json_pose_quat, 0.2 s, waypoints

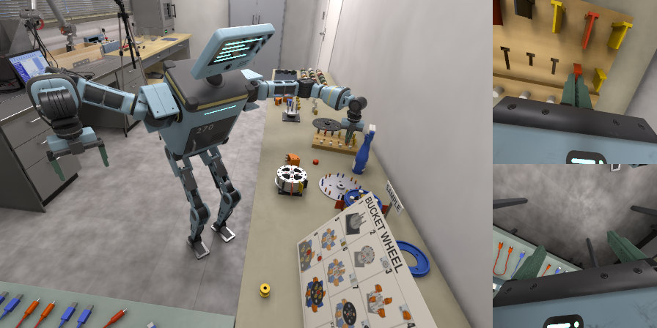R 274 -577 240, 0 0 -100, 0 100 0, 110. L 493 625 44, 0 0 -100, 84 54 0, 3. Base. Camera 1066 -606 708, -62 54 -57, 64 77 3
{"right": {"position": [0.274, -0.577, 0.240], "rotation": [0.001, 0.000, 1.000, -0.001], "gripper": 0.110}, "left": {"position": [0.493, 0.625, 0.044], "rotation": [0.002, 0.481, 0.877, 0.002], "gripper": 0.003}, "base": [0.000, 0.000, 0.000]}

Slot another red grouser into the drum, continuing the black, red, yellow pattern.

{"left": {"position": [0.493, 0.625, 0.057], "gripper": 0.000}}
